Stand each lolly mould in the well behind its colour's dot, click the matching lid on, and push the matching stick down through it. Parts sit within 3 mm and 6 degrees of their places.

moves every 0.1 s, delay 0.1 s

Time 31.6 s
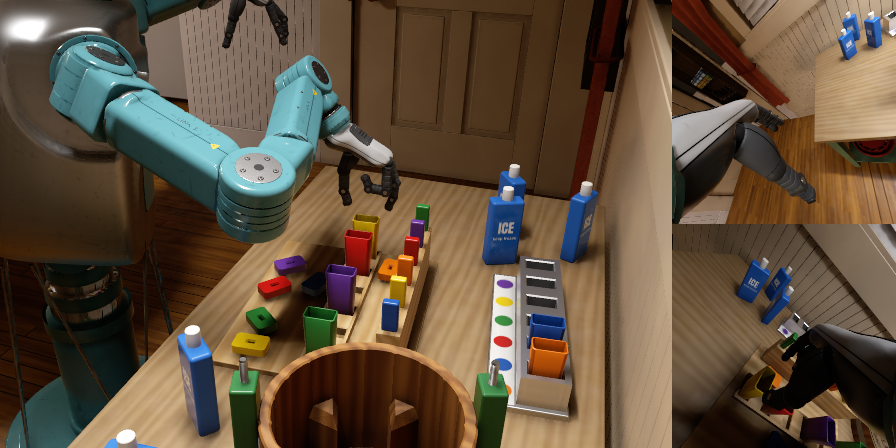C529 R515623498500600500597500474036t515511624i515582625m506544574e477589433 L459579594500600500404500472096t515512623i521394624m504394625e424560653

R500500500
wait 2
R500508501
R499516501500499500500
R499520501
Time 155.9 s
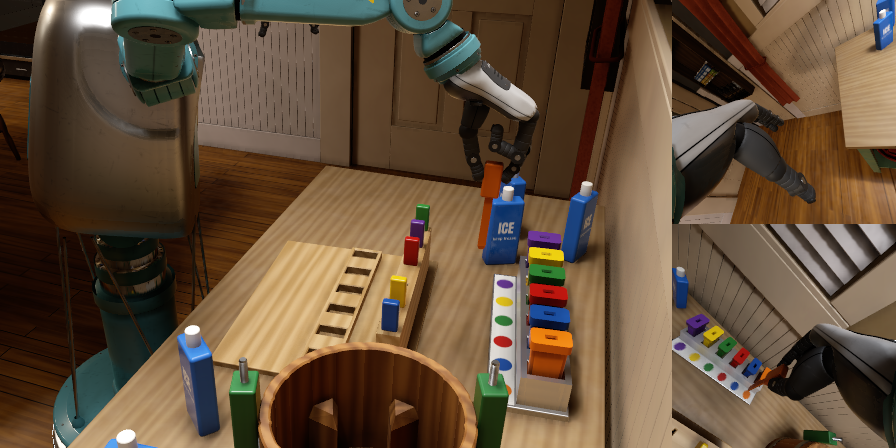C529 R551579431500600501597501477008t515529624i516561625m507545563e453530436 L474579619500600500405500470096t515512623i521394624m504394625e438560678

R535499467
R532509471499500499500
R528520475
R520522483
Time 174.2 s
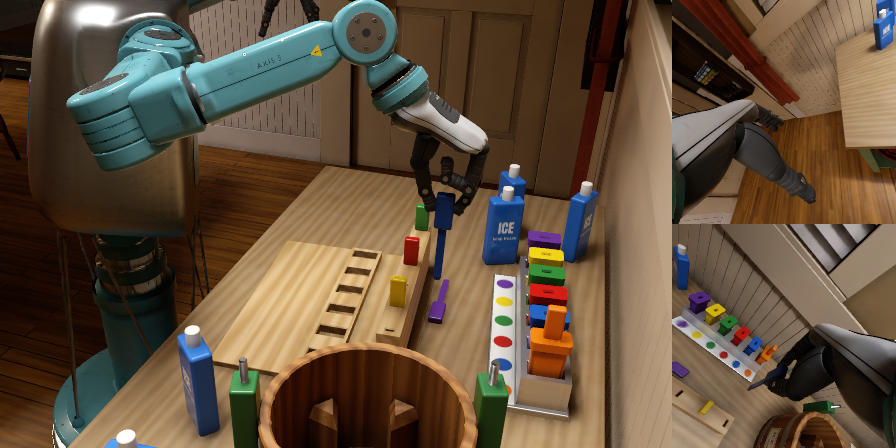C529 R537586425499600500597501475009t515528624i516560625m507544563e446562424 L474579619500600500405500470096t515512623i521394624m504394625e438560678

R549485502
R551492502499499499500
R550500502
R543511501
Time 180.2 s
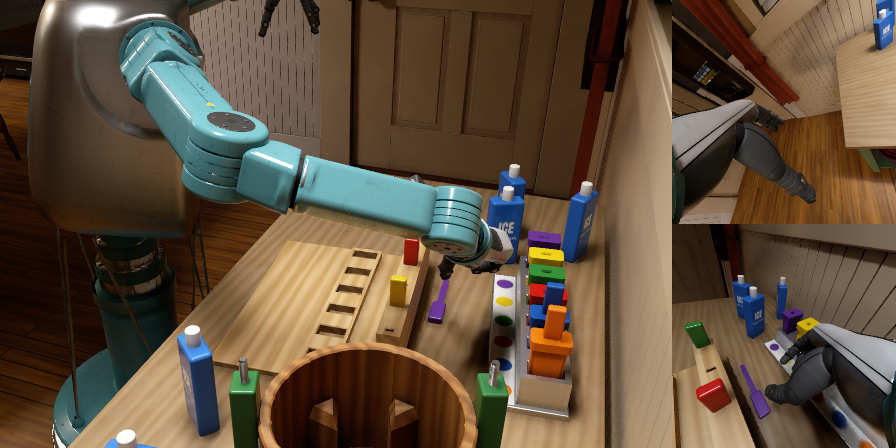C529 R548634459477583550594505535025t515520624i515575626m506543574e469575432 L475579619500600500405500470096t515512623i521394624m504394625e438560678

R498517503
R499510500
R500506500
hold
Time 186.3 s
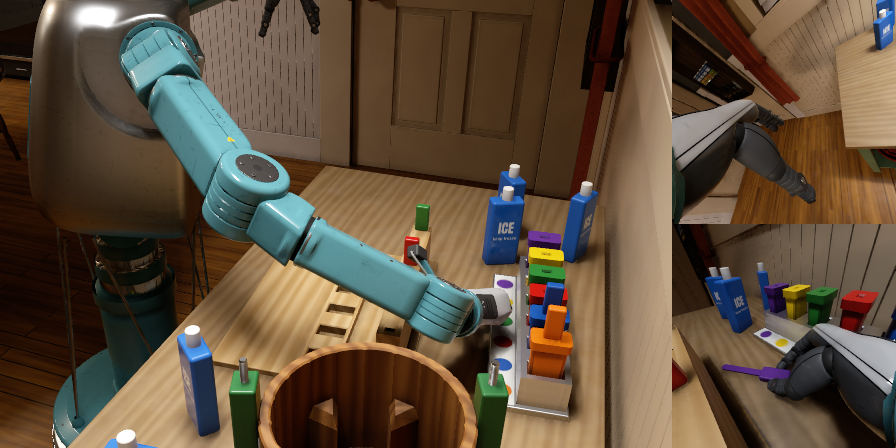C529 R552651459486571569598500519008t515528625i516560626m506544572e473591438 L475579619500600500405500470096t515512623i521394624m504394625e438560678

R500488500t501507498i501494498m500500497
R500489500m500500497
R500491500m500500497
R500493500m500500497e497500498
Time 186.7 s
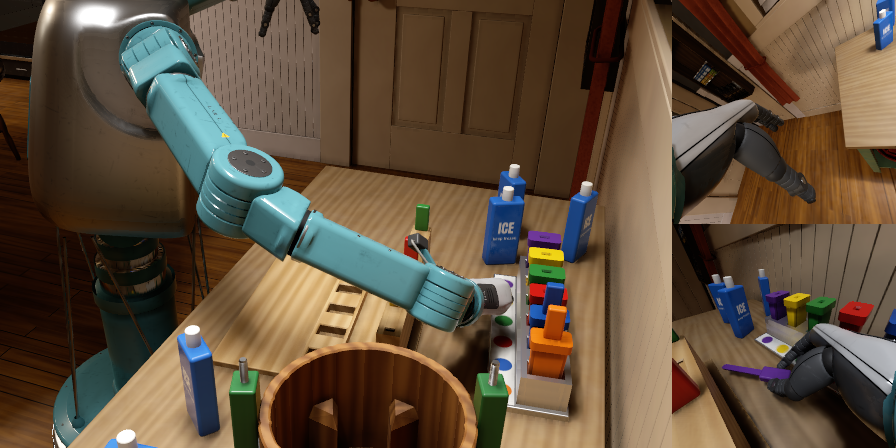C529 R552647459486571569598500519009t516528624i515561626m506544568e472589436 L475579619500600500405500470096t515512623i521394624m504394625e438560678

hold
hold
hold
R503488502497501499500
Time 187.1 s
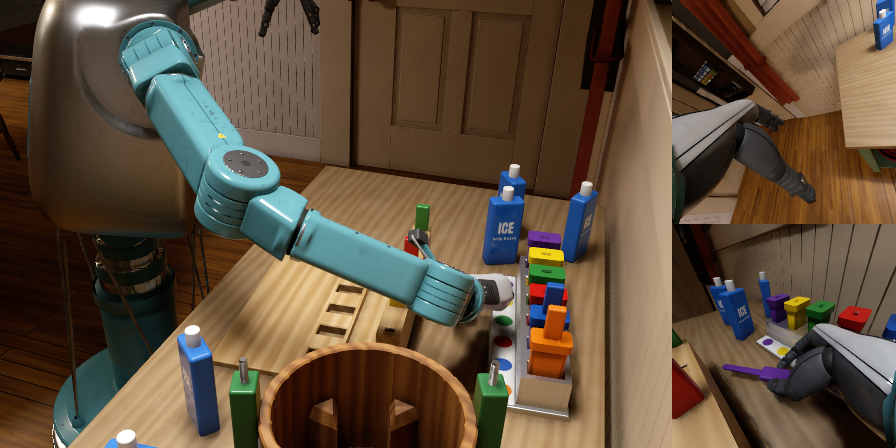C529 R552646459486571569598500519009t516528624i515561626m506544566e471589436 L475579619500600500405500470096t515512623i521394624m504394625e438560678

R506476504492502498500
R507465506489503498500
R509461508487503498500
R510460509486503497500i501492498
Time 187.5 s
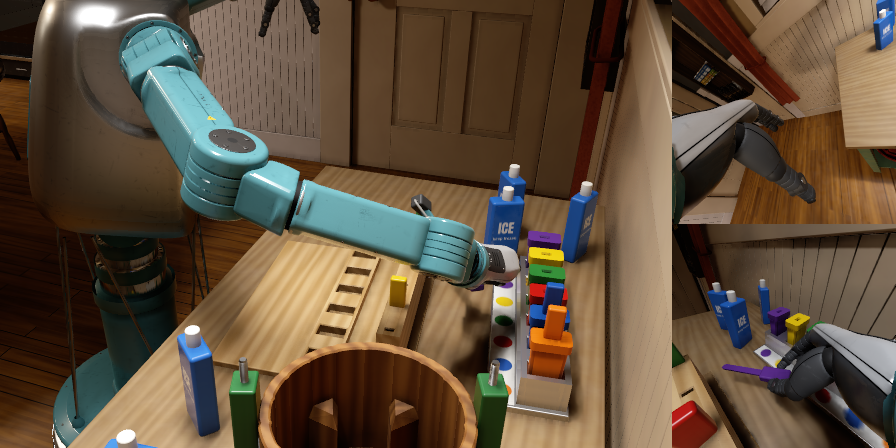C529 R555635460490579560599500516009t516528624i515561626m506544566e468581432 L474579619500600500405500470096t515512623i521394624m504394625e438560678

R511460509486504497500t501509498i501491497m500501498
R510462509486504498500t501510498i502490497
R510464509486504498500t501511497i502489496m500501498
R511467509485504498500t501513496i502488496
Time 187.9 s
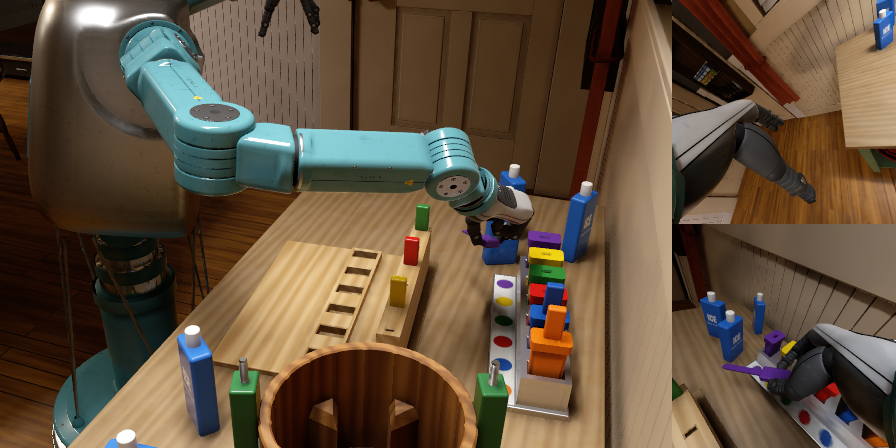C529 R559619464496590543599499511009t516528624i516561626m506545564e466572430 L474579619500600500405500470096t515512623i521394624m504394625e438560678

R511469509485503498500t501514496i502487496m500500499
R511471508485503498500
R511472508485504498500t501510498i501490497m500500499
R512473509485504499500t500506499i500494498
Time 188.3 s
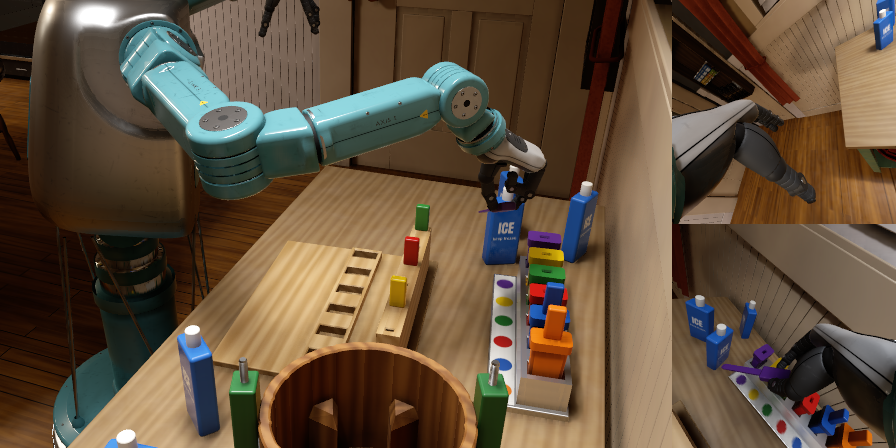C529 R564606467500598522600498506009t516529624i516561626m506545563e471574433 L475579619500600500405500470096t515512623i521394624m504394625e438560678

R512475509485504499500t501507499i501493498m500500501
R511478509485504499500t501509498i501492498m500500501
R511479509485504499500t501511497i501490497
R511481509485504500500t501507498i501493498
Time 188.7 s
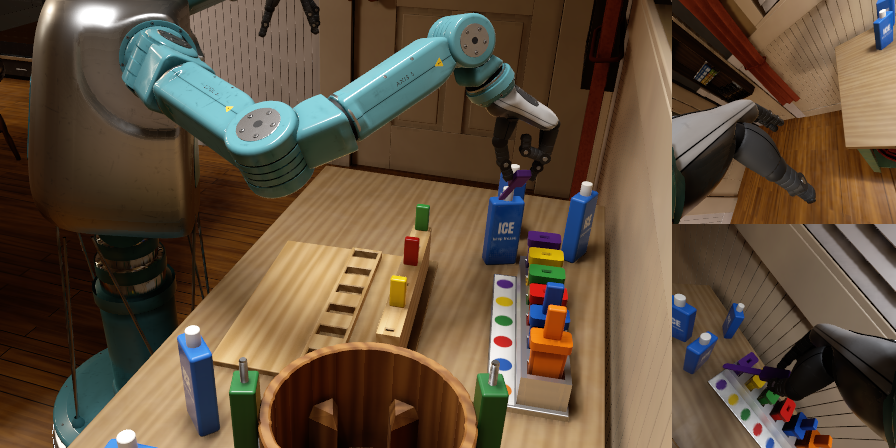C529 R569595470503600500600497500009t516529624i515561626m506545564e481577440 L475579619500600500405500470096t515512623i521394624m504394625e438560678

R511483509485504500500
R511485509485503500500t500508498i501491497
R511487509485503500500t500507498i501493498
R511489509485504500500
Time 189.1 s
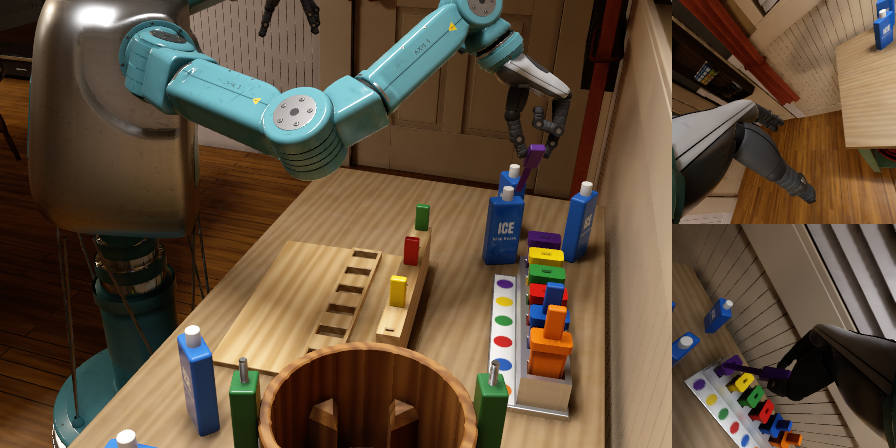C529 R574588472502598478600497496009t516528624i515561625m506545564e492575450 L475579619500600500405500470096t515512623i521394624m504394625e438560678

R512491510485504501500t500507499m500500501
R512493510485504501500
R511496509485504501500
R511498508485503501500
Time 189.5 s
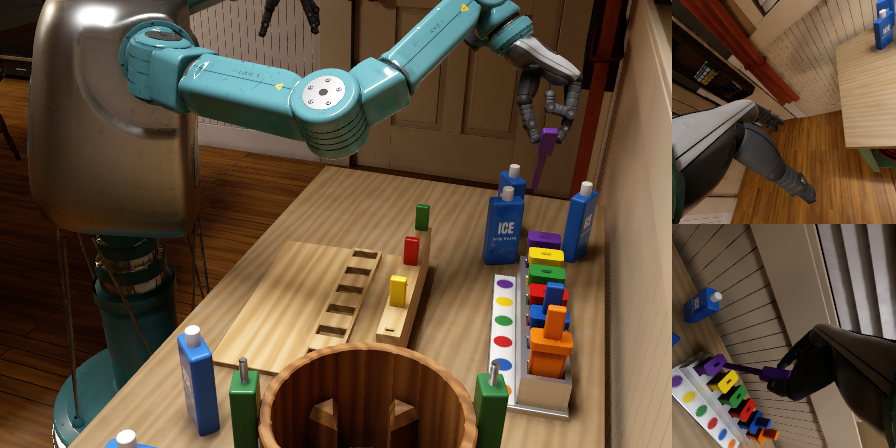C529 R579584476499590457599496490010t516528625i515561626m507545564e500572461 L475579620500600500405500470096t515512623i521394624m504394625e438560678

R512501509485503501500
R512505509485504501500
R511508508485504501500
R508511506489502501500
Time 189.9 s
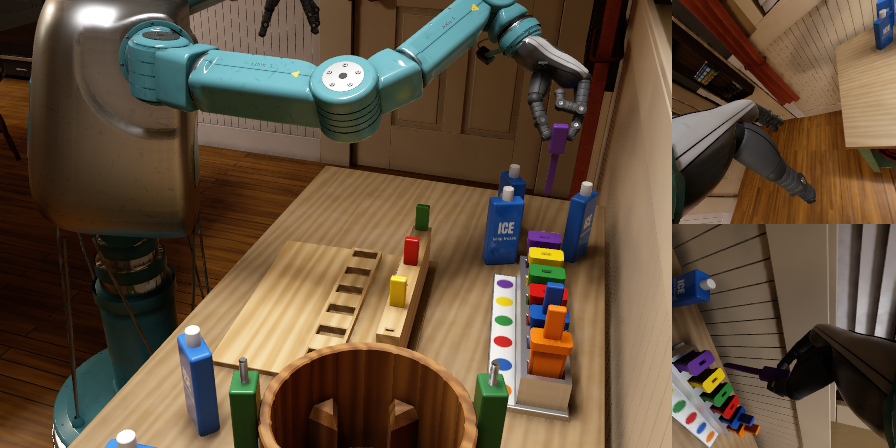C529 R583585478494579439599496485010t516528625i515561626m507545564e505571471 L475579620500600500405500470096t515512623i521394624m504394625e438560678

R505513504494501500500
R502510501497500500500
R501506501499500500500
R500502500
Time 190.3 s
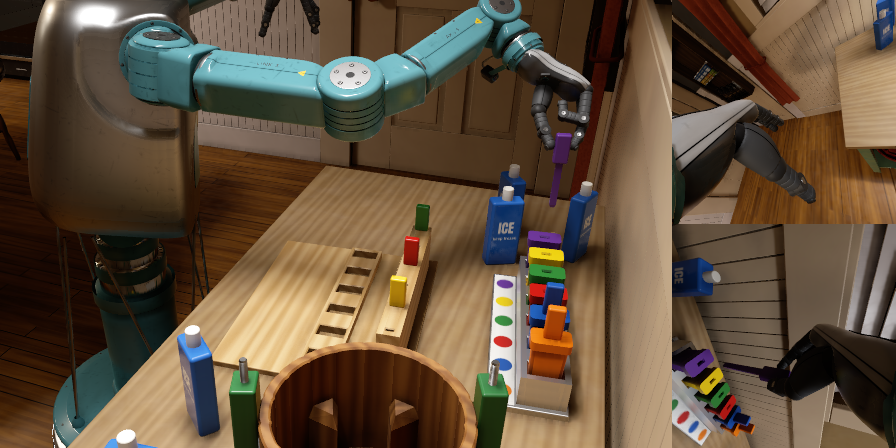C529 R585589480493573432599495484010t516528625i515561626m507545564e507572476 L475579619500600500405500470096t515512623i521394624m504394625e438560678

hold
hold
hold
hold
R500509500500500501500e500501499
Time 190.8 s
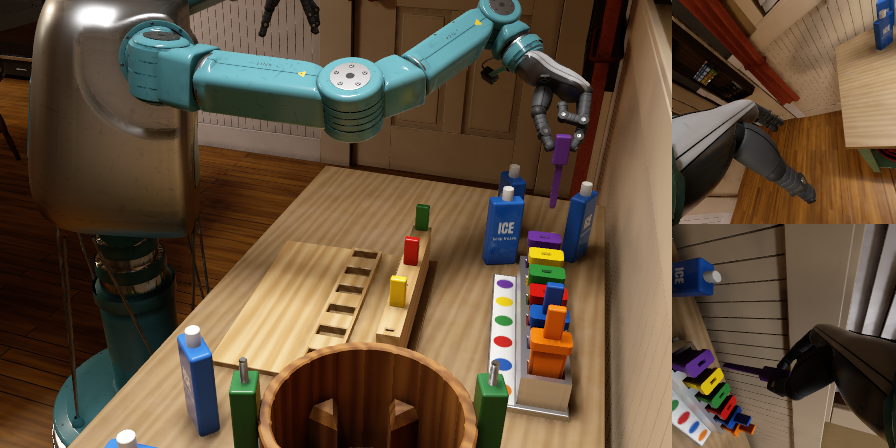C529 R585589480493573432599495484010t516528625i515561626m507545564e507572476 L475579619500600500405500470096t515512623i521394624m504394625e438560678

R500518500e499504497
R500522499499500502500
R500522499
R500518500
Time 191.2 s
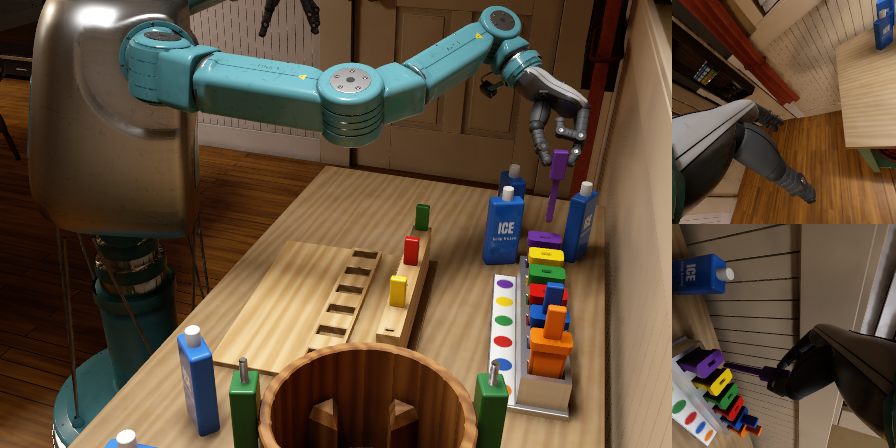C529 R585596479491572431599497484010t516528625i515561626m507545564e507574476 L475579619500600500405500470096t515512623i521394624m504394625e438560678

R500513500500500501500
R500509500
R500507500
R500506500
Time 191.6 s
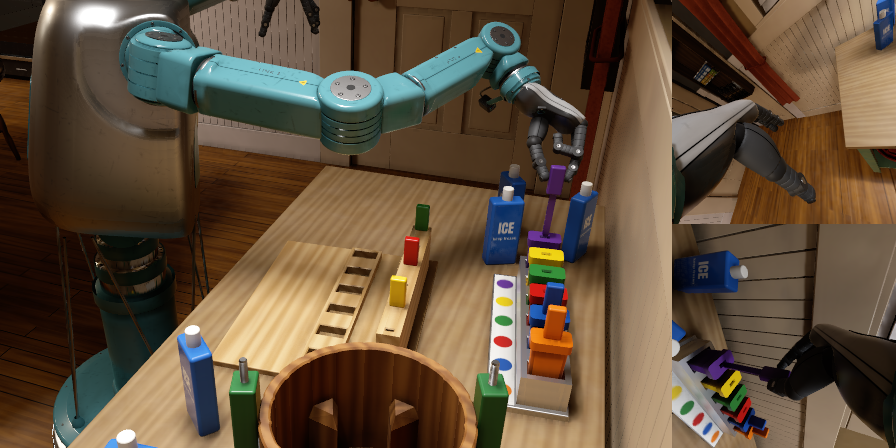C529 R585602479491572431599498484010t516528625i515561626m507545564e506577476 L475579619500600500405500470096t515512623i521394624m504394625e438560678

R500505500
R500505500
R500505500
hold
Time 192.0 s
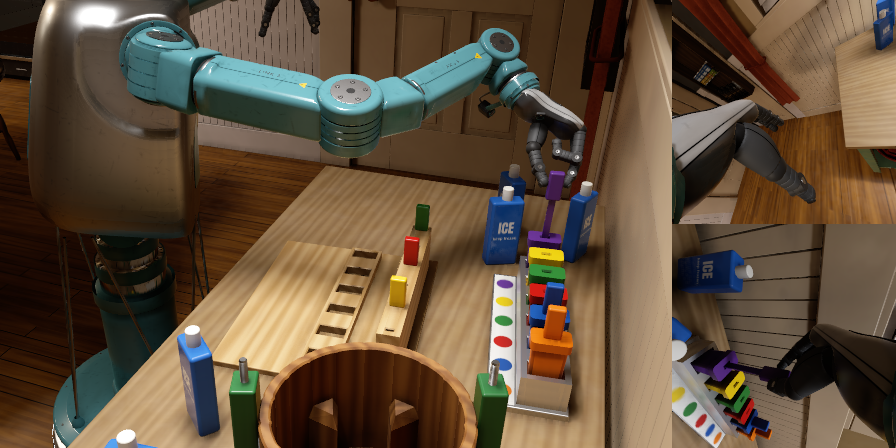C529 R585604479491572431599498484010t516528625i515561626m507545564e506578476 L475579619500600500405500470096t515512623i521394624m504394625e438560678

hold
hold
R500510500
R500520500
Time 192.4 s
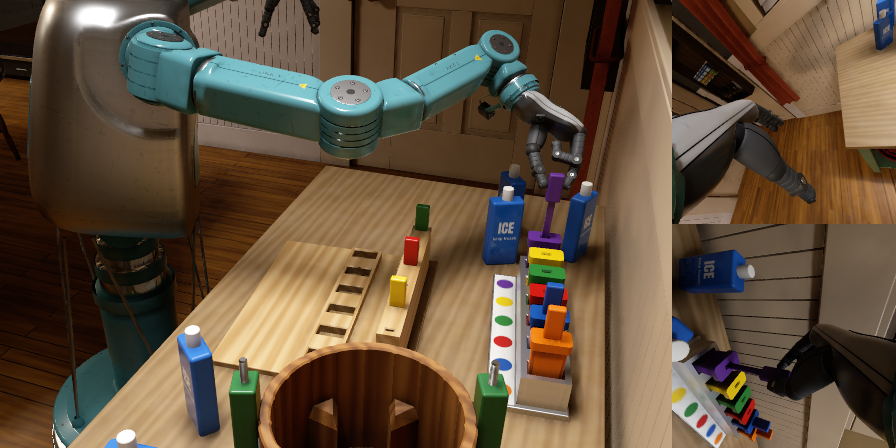C529 R585605479491572431599498484010t516528625i515561626m507545564e506578476 L475579619500600500405500470096t515512623i521394624m504394625e438560678

R500526500
R500526500
R499524500
R500521500
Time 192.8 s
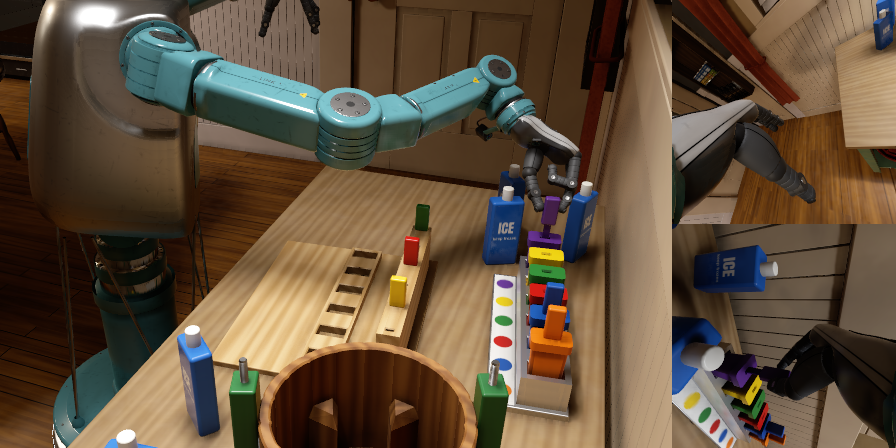C529 R585616479491572431599498484010t516528625i515561626m507545564e505583476 L475579619500600500405500470096t515512623i521394624m504394625e438560678

R500516500
R500510500
R500505500
Rt501509497
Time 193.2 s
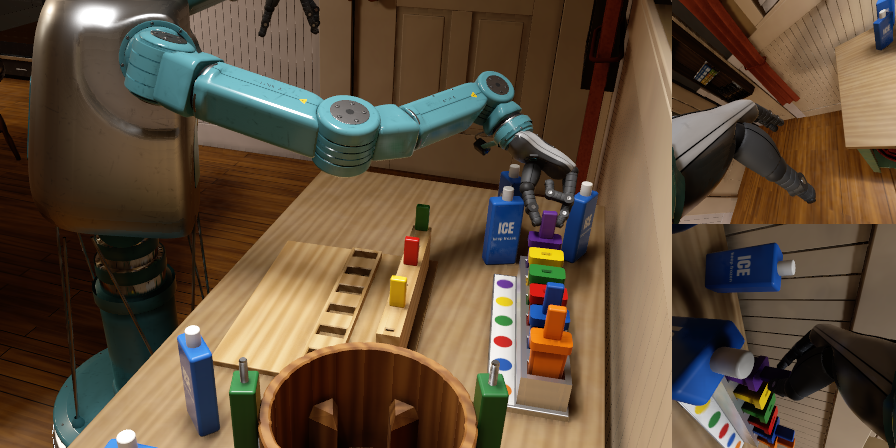C529 R585621479491572431599498484010t515528625i515561626m507545564e505586476 L474579620500600500405500470096t515512623i521394624m504394625e438560678

Rt502510497i501491498
Rt503511497i502490497m500500499
Rt502509498i501492498
R500501499t501503500i501497499
R500500499t500499500i500501500m500500501
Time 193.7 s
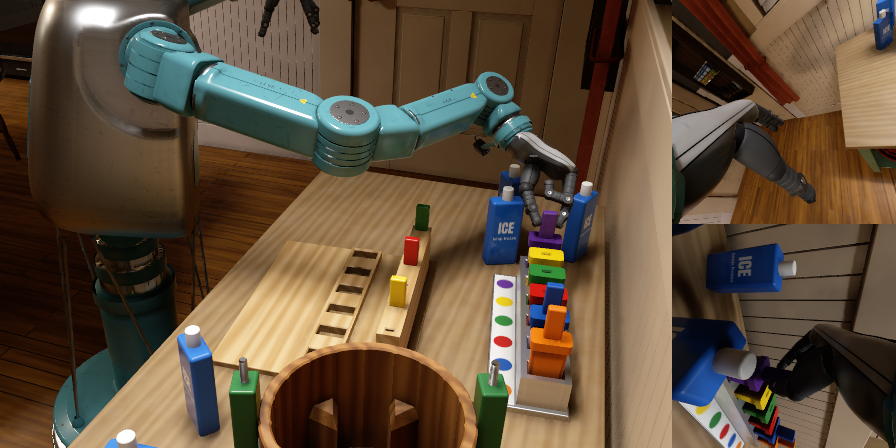C529 R585621480491572431599497484009t514529624i515561626m507545564e505586476 L474579620500600500405500470096t515512623i521394624m504394625e438560678

Rt500498500i500501500m500500501
Rt500498500i499502500
Rt500498500i499502500
R500498500t501495500i500507500m500500502
R500488500t501494500i500508500m500499505
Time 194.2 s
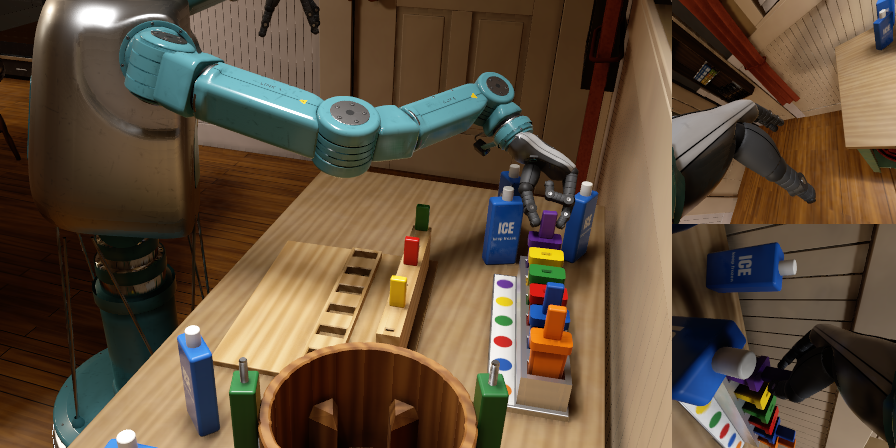C529 R585621479491572431599498484014t514526624i515564626m507545564e505586476 L475579619500600500405500470096t515512623i521394624m504394625e438560678

R500477500t501497500m500500504
R497468498501500500500m500499506
R492464495502500500500t500501500m500499505e499483487
R481464486507501499500
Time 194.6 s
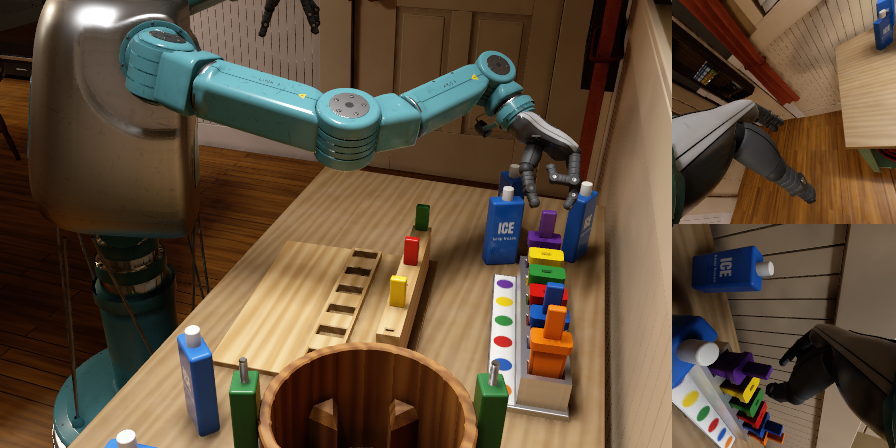C529 R584611479491573432599498484021t515522624i515571626m507544571e505583475 L475579620500600500405500470096t515512623i521394624m504394625e438560678

R469468478511501498500
R461475472514502498500m500500501
R457483470515502499500
R456490469516503499500
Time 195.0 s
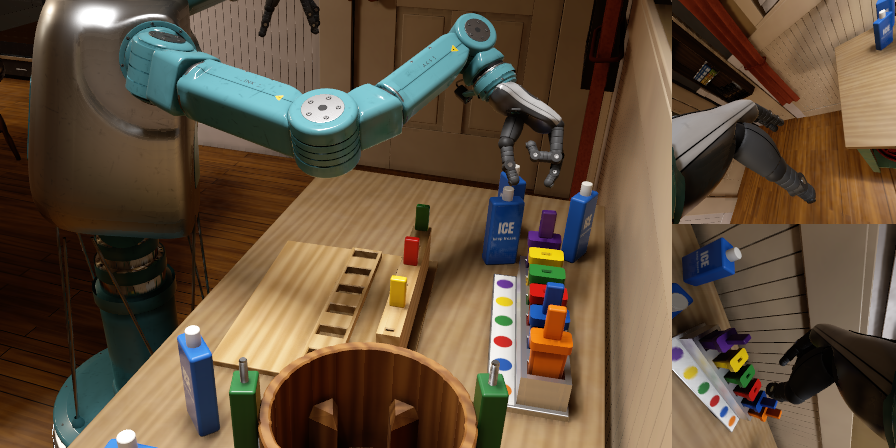C529 R571599470493583445598497483020t515522624i515572626m507543573e498578459 L474579619500600500405500470096t515512623i521394624m504394625e438560678

R456495469516503498500
R455499468516503498500
R455502468516502498500
R455505469516502497500
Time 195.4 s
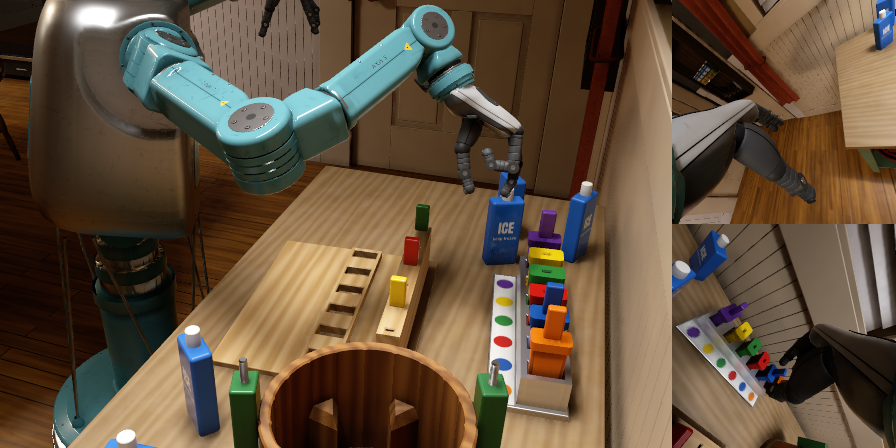C529 R552597457494594466598498479020t515522624i515572626m507543574e479574438 L475579619500600500405500470096t515512623i521394624m504394625e438560678

R455508470516502497500e425455472
R455513470516503498500e425459483
R458518471516503498500
R464523475514502498500
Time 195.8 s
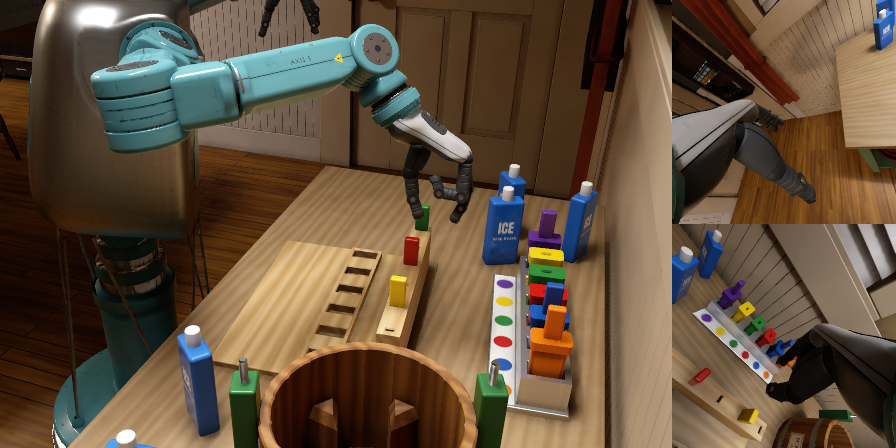C529 R533602445497599487597499476020t515522624i515572626m507543574e448558425 L475579620500600500405500470096t515512623i521394624m504394625e438560678

R473527480510501498500
R485524489506501499500
R494517496
R499510499
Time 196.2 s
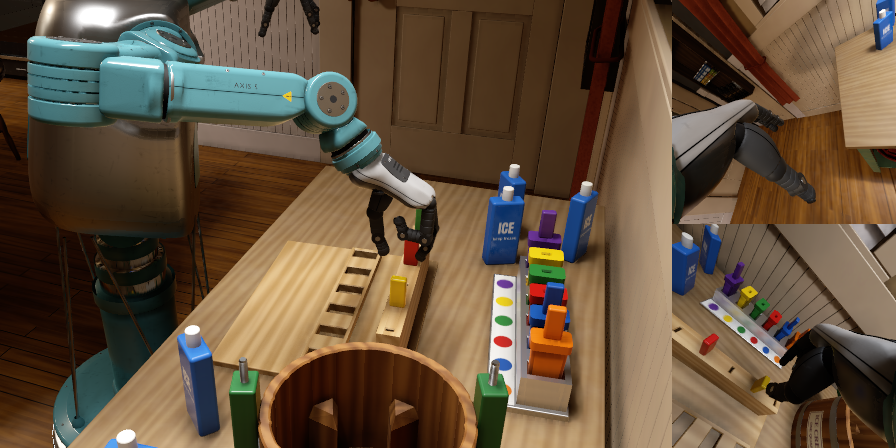C529 R523612439500600500597500474020t515522624i515572626m507543574e431551425 L474579619500600500405500470096t515512623i521394624m504394625e438560678

R500506499500500500500
hold
hold
hold
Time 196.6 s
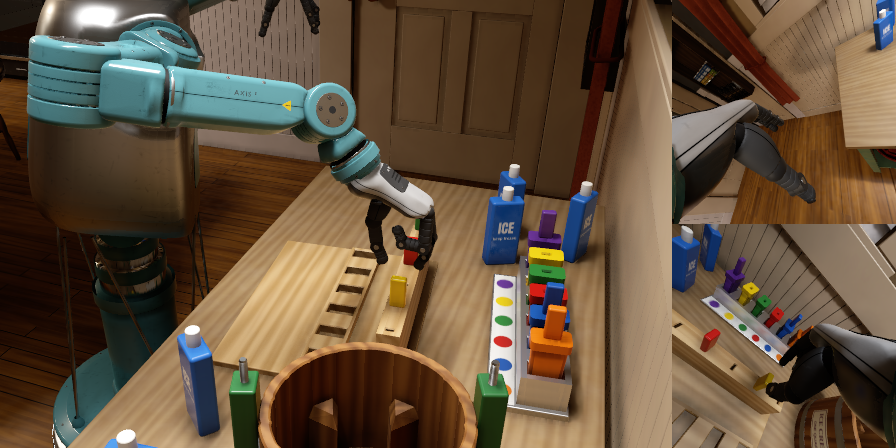C529 R523614439500600500597500474020t515522624i515572626m507543574e431551425 L475579619500600500405500470096t515512623i521394624m504394625e438560678

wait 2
R501508499500499500500
R501516498500498500500
R501519498
R500518499
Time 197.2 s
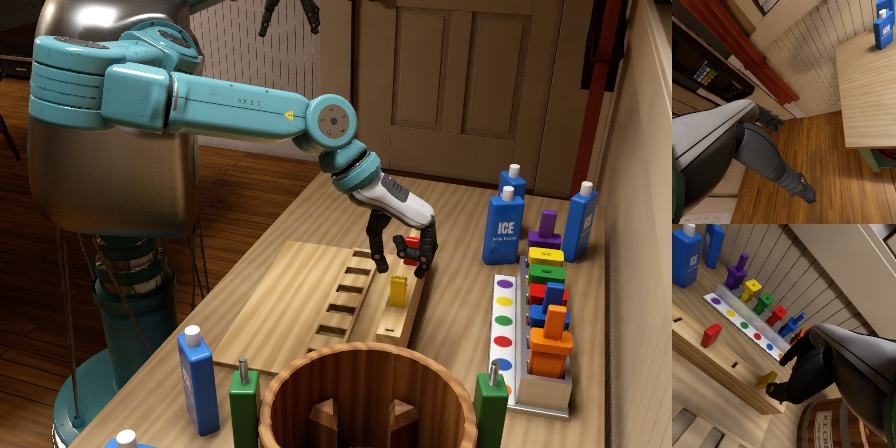C529 R524619438500600500597500476020t515522624i515572626m507543574e432551425 L475579619500600500405500470096t515512623i521394624m504394625e438560678

R500516500
R500512500
R500506500
hold
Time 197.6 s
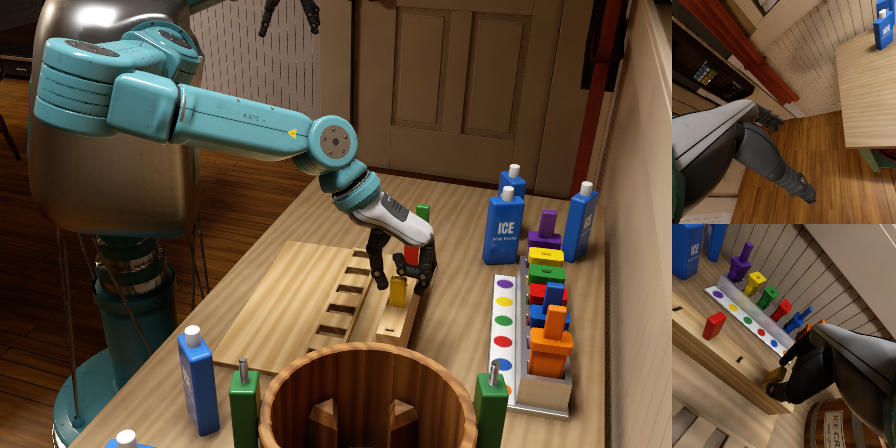C529 R524625438500600500597500476020t515522624i515572626m507543574e433553425 L475579619500600500405500470096t515512623i521394624m504394625e438560678

hold
R500500500t500503500i500495499
Rt500505500i500493499
Rt500505500i500494500
Rt500504500i500496500
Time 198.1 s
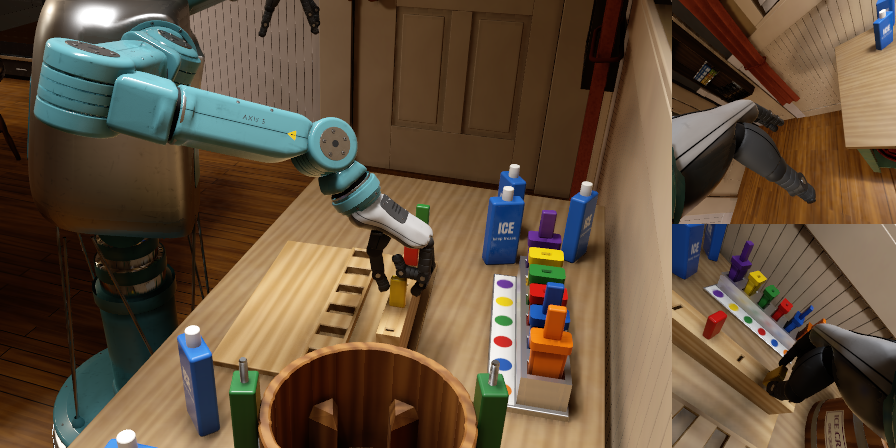C529 R524625438500600500597500476014t515526624i515567625m507543574e433553425 L475579619500600500405500470096t515512623i521394624m504394625e438560678

Rt500504500i500496500
Rt500504500i500495500
Rt500499500i500495500
Rt500502500i500499500
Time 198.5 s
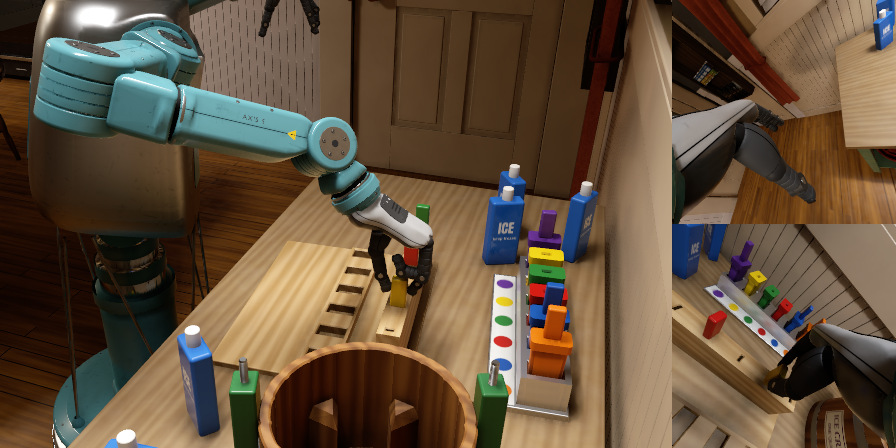C529 R524625438500600500597500476010t515528625i515563626m507543574e433553425 L474579619500600500405500470096t515512623i521394624m504394625e438560678

Rt501507498i501495498
Rt501513497i501491497m500500497
R500499500t501515496i502488496
R500489500m500500497
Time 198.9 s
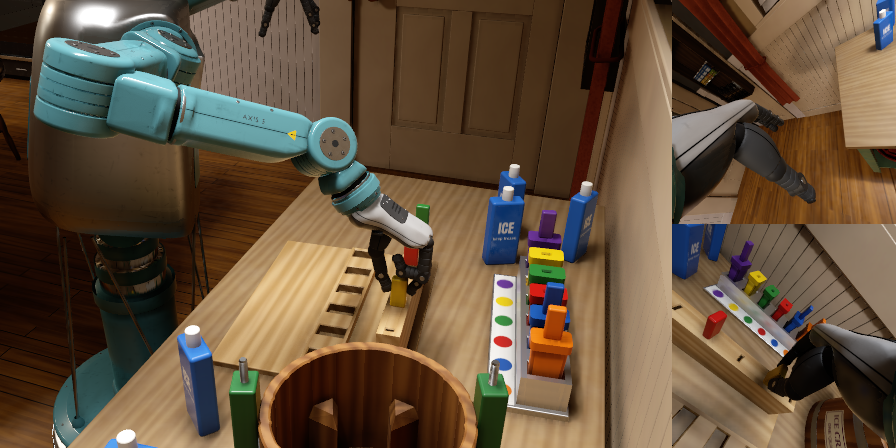C529 R524625438500600500597500476008t515529624i515562625m507543572e433553425 L475579619500600500405500470096t515512623i521394624m504394625e438560678

R500478500i502488496m500500497
R500470500m500500497e492497501
R500465500m500500497e492498501
R500463500
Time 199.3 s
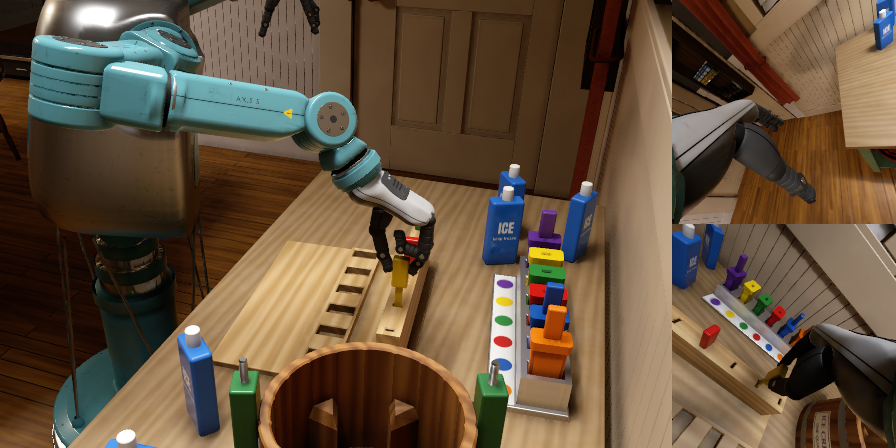C529 R524615438500600500597500476008t515530624i515561625m507543569e431551425 L475579620500600500405500470096t515512623i521394624m504394625e438560678

R501463500m500500497
R508461503
R516459507
R527463513m500501497
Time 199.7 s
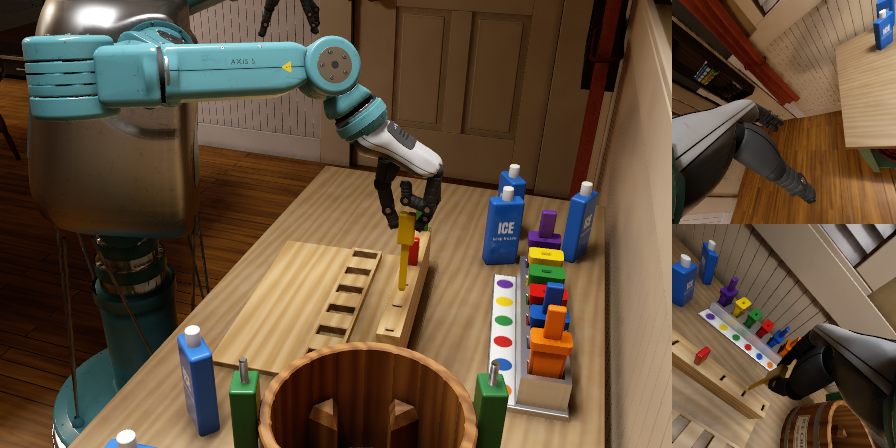C529 R526598439500600500597500476008t515530624i515561625m507544566e431550426 L474579619500600500405500470096t515512623i521394624m504394625e439560678

R536468516
R542473518
R543476519499499500500
R544480520
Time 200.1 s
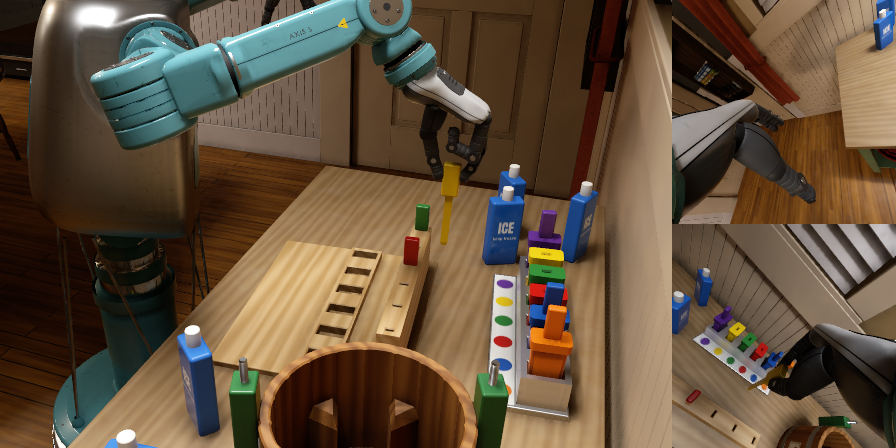C529 R541584446499600500597501476008t515530624i515561625m507545563e449556426 L475579619500600500405500470096t515512623i521394624m504394625e439560678

R545483520500500499500e573539531
R547487521e565522538
R548489522e556508541
R548498523e546501540
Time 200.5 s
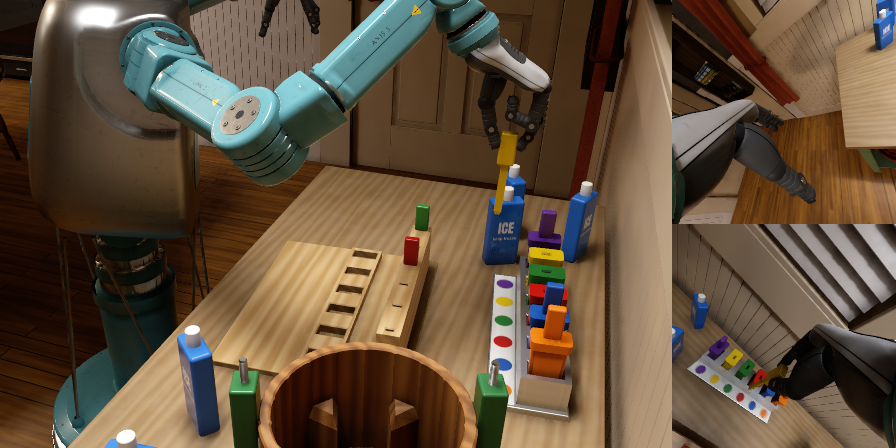C529 R561578455499600501597501477008t515530624i515561625m507545563e479571438 L475579619500600500405500470096t515512623i521394624m504394625e439560678

R546505521e536497536
R540514517
R531521513
R518521507499500499500
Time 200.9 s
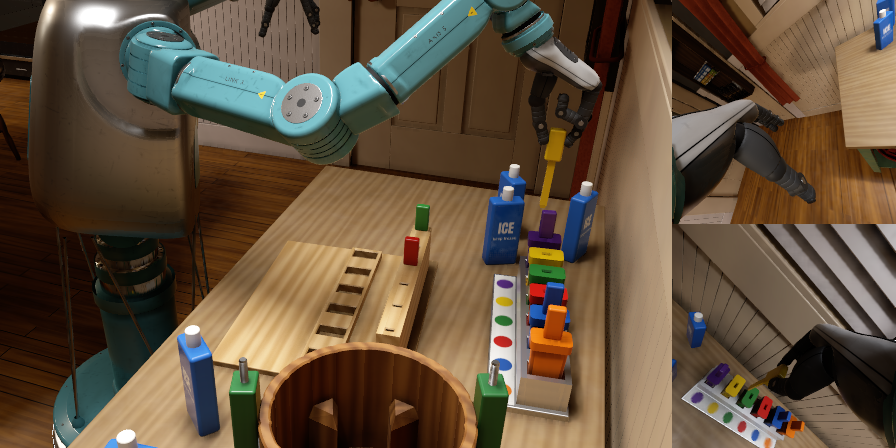C529 R579582463499600501597501477008t515530624i515561625m507545563e495572453 L475579620500600500405500470096t515512623i521394624m504394625e439560678

R508516502
R502509500
R500505499
hold
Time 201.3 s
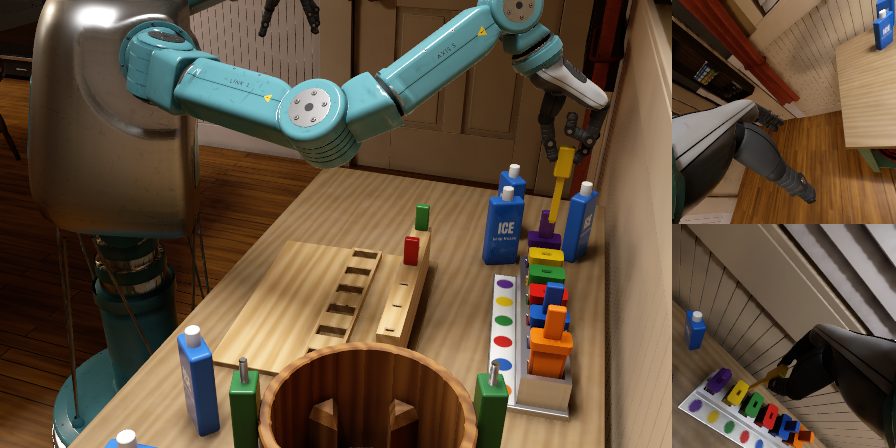C529 R582588465499600500597501477008t515530624i515561625m507545563e497574456 L475579619500600500405500470096t515512623i521394624m504394625e439560678

hold
hold
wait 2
R500511500500500499500
R499523501500500498500
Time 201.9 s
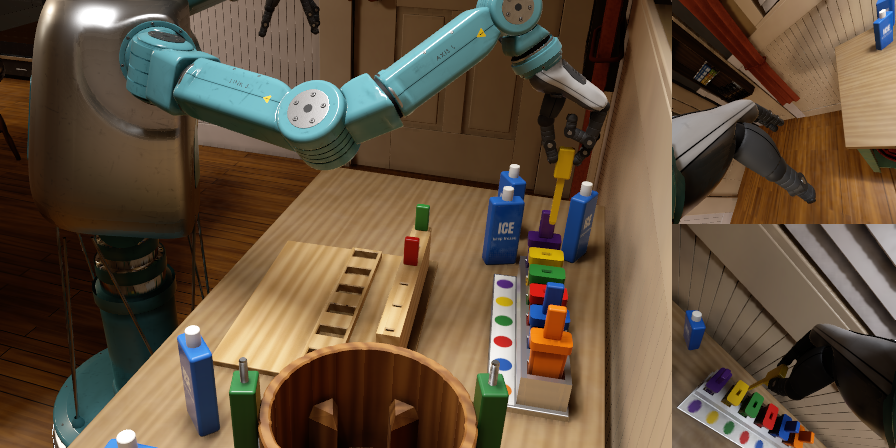C529 R582588465500600500597500477008t515530624i515561625m507545563e496574455 L475579620500600500405500470096t515512623i521394624m504394625e439560678

R498528500500501498500
R498526500
R499520501
R500516500
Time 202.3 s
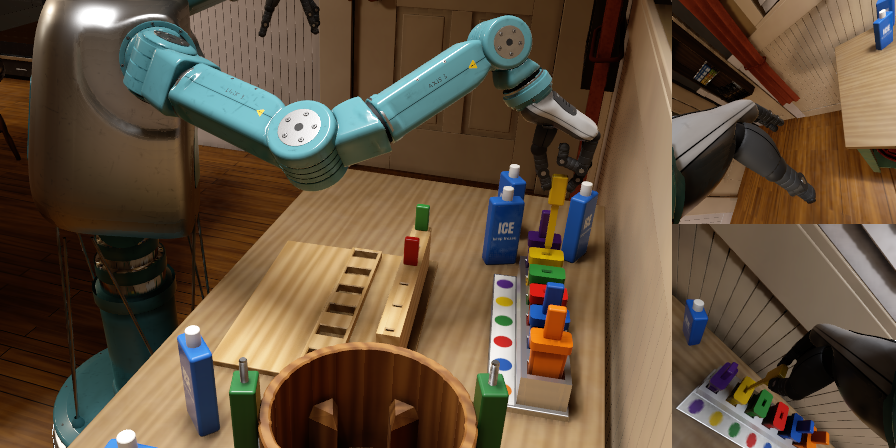C529 R581600465502600500597498476008t515530624i515561625m507545563e493580452 L475579619500600500405500470096t515512623i521394624m504394625e439560678

R500516500
R500520500
R500525500
R501527500
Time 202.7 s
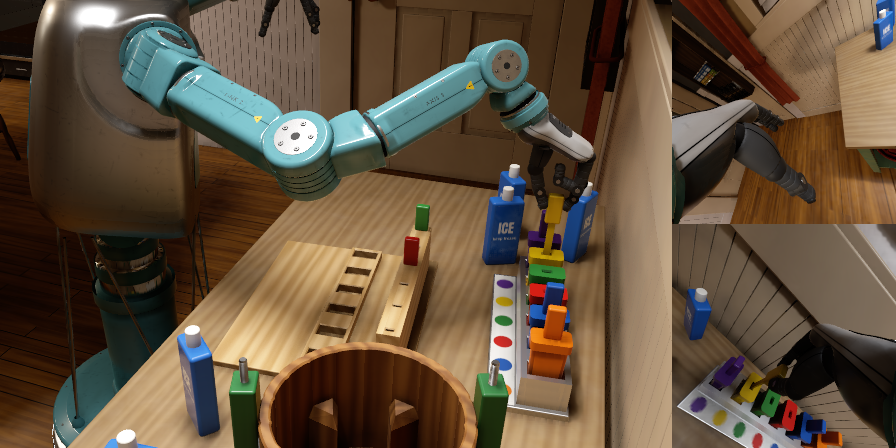C529 R581608465502600500597498476008t515530624i515561625m507545563e491583451 L475579619500600500405500470096t515512623i521394624m504394625e439560678

R501527500t502514496
R500525500e494505496
R500519500
R500511499500500499500
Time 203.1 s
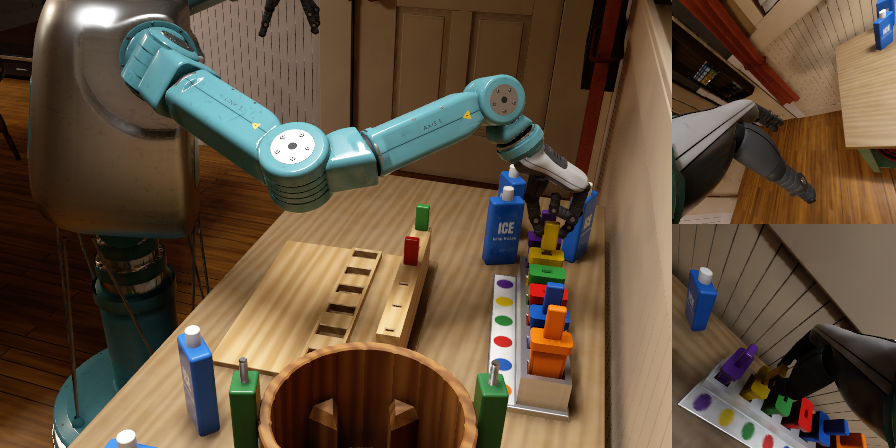C529 R582619465502600500597498476008t515530624i515561625m507545563e489587450 L475579619500600500405500470096t515512623i521394624m504394625e439560678

R500505500
hold
R500503500
hold
Rt501510497i501491497
R500501500t500503499i500497499
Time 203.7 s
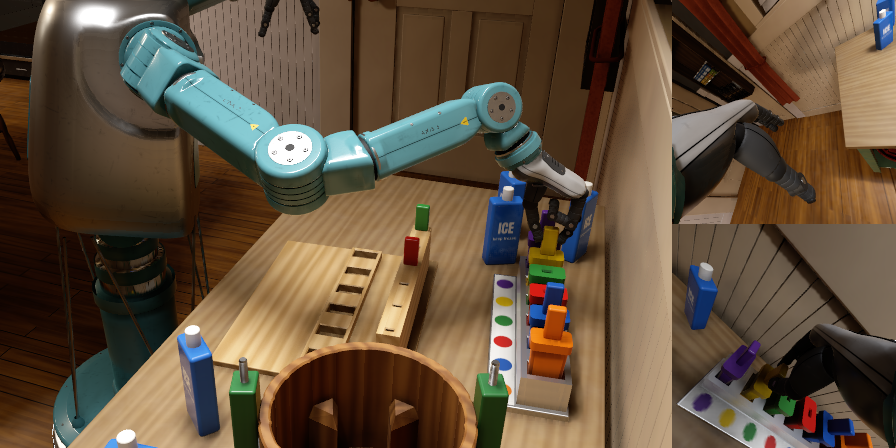C529 R581620465503600500597497476009t515530624i515562625m507545563e488587449 L474579620500600500405500470096t515512623i521394624m504394625e438560678

R500500500t500499500i500501500
Rt500499500i500501500
Rt500498500i500502500
Rt500498500i500502500
R500498500t500494500i500506500m500500502
R500489500i500506500m500498504
R499478500t500497500m500498507
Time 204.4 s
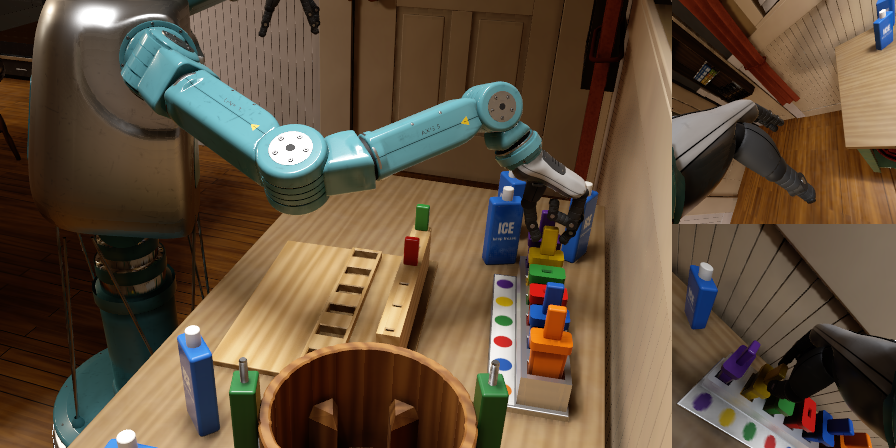C529 R581619465503600500597498476016t515525624i515567625m507544564e488587449 L475579619500600500405500470096t515512623i521394624m504394625e439560678

R495470500m499499507
R488467500i500501500m499500506
R475469500500500501500m499501504
R462473500
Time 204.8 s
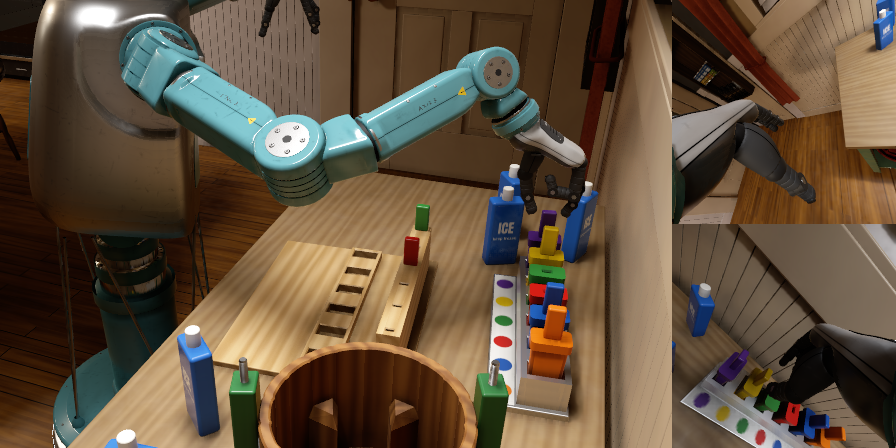C529 R578607465503600500597497476019t515523624i515571625m506543572e488584448 L475579620500600500405500470096t515512623i521394624m504394625e439560678

R453482500500501501500m500501502
R449491500
R449498500
R449503500501500502500
